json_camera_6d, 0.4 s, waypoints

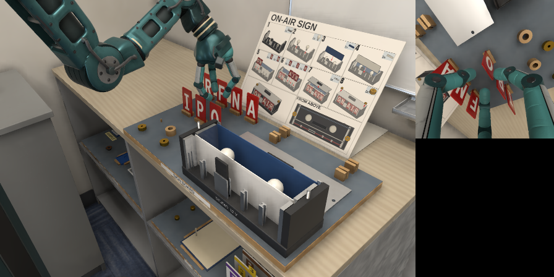R 23 -123 898, 9 80 59, -93 -14 34, 33, tips 0 -25 152, 21 12 152, -21 12 152. Base. Camera 555, -6 -82 -57
{"arm": {"position": [0.023, -0.123, 0.898], "rotation": [-0.358, 0.583, -0.730, -0.929, -0.144, 0.341], "gripper": 0.033, "thumb": [0.000, -0.025, 0.152], "index": [0.021, 0.012, 0.152], "middle": [-0.021, 0.012, 0.152]}, "base": [0.000, 0.000, 0.000]}

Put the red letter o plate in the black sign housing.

{"arm": {"position": [0.024, -0.119, 0.906], "rotation": [-0.361, 0.553, -0.751, -0.931, -0.164, 0.327], "gripper": 0.033, "thumb": [0.000, -0.025, 0.152], "index": [0.021, 0.013, 0.152], "middle": [-0.021, 0.013, 0.152]}, "base": [0.000, 0.000, 0.000]}
